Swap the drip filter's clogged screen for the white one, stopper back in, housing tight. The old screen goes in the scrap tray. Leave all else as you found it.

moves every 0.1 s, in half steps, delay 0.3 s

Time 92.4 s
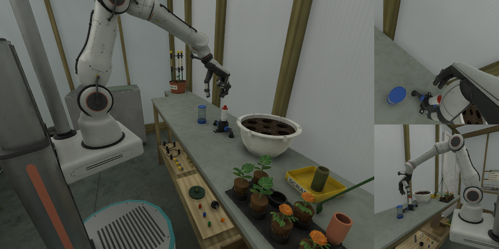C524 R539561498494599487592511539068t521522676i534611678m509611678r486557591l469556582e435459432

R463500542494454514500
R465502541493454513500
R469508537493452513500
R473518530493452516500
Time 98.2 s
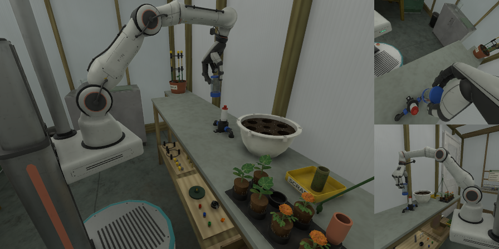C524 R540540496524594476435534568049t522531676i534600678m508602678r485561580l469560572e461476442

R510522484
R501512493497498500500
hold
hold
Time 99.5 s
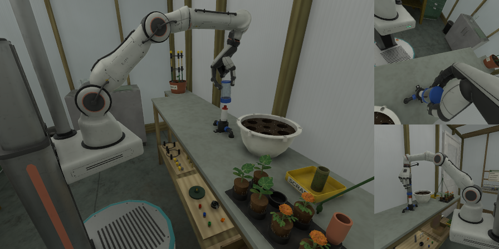C524 R551545483528594480423534554049t522531676i534600678m508602678r485561580l469560572e468482440

R499516496500496506500
R499538493500492508500
R499556493499490507500
R497562494497488503500
R497562497500486500500
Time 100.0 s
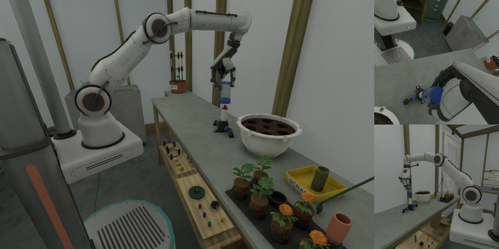C524 R551547483526595481421532552049t522531676i534600678m510602678r485561580l469560572e469483440

R496562499501486499500
R497556497500488500500
R496544499500492500500
R499524499
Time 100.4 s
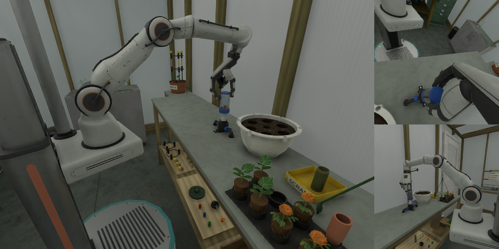C524 R551560483525595482416531545049t522531676i534600678m510602678r485561580l469560572e471485441

R499504499501498499500
hold
hold
hold
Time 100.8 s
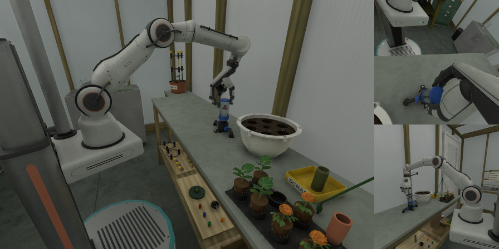C524 R551570483526595483414531540049t522531676i534600678m510602678r485561580l469560572e472487442

hold
R497498500
R499500501
R499504501
R497508500
R497508500
R497506500t503520496m499488497
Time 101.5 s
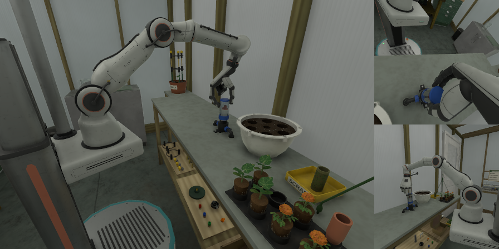C524 R551570483527595484413531539049t522531676i534600678m510602678r485561580l469560572e471486442

R499506499
R499508499
R499508499
R499508499
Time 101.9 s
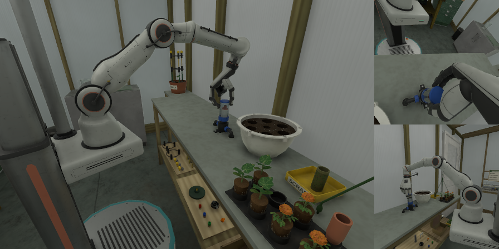C524 R551572483527595484413531539049t522531676i534600678m510602678r485561580l469560572e472487442

R499508499
R499498499
hold
Rt500521496m500490497
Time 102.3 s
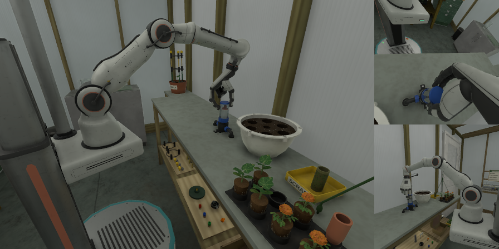C524 R551574483527595484413531539049t523531676i534600678m509602678r485561580l469560572e472487442

hold
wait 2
R499498499499508499500
R500498500499520499500t499519496i498490498
R501498501499538499500
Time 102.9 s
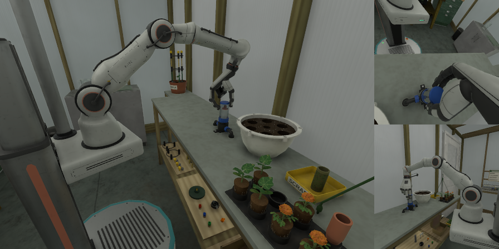C524 R551574483526595484413530540049t523531676i533600678m509601678r485561580l469560572e472487442

R503498503500554497500
R503500503500574497500
R504500501500588497500
R506498500500594497500
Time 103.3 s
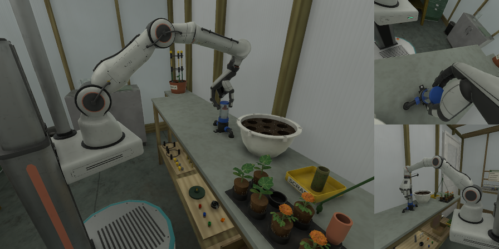C524 R551574483522595478423530557049t522531676i533600678m509602678r485561580l469560572e472487441

R507500499499594496500t501518496i499491498m500491497
R507500499499590496500m500490497
R506500497499588496500
R506498494499586496500
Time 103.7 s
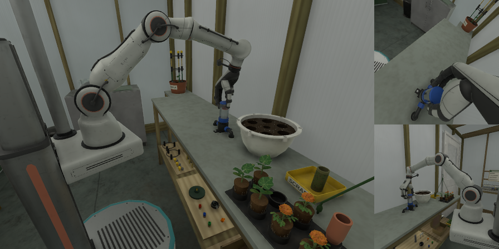C524 R551574483504595469474531592049t521531676i533600678m509602678r485561580l469560572e469482437

R504498493497580497500
R503500492497578497500
R501500493496576499500
R500500492496572499500
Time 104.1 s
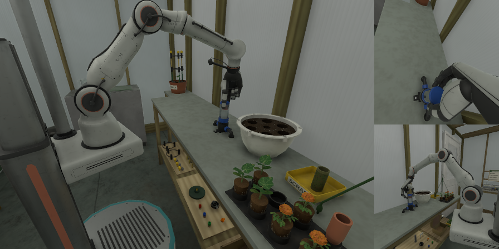C524 R551574484484595474536530588049t522530676i533599678m509602677r485561580l469560572e462475434

R500500492496572499500
R499500490494572500500
R499500490493572501500
R499500490494572503500
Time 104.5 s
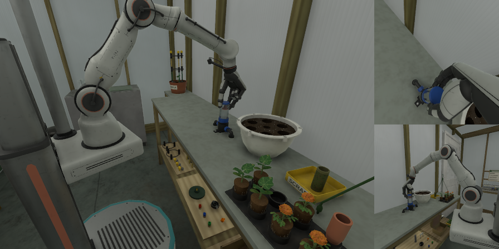C524 R552574484473595487579530554049t522530676i533600678m509602677r485561580l469560572e456470432

R496500490496574501500
R496500490496578501500
R494500492496582504500
R493500490497588506500
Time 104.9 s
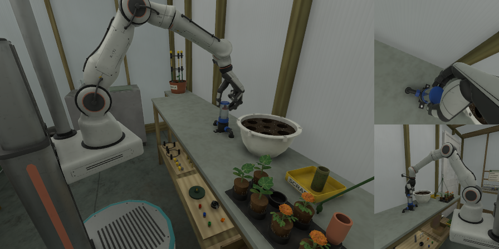C524 R552574483470595503595530505049t523530676i534600678m509602677r485561580l469560572e452467433

R492500492497594506500t499517497
R490500493499606507500
R489500494500612506500
R487500496500614506500
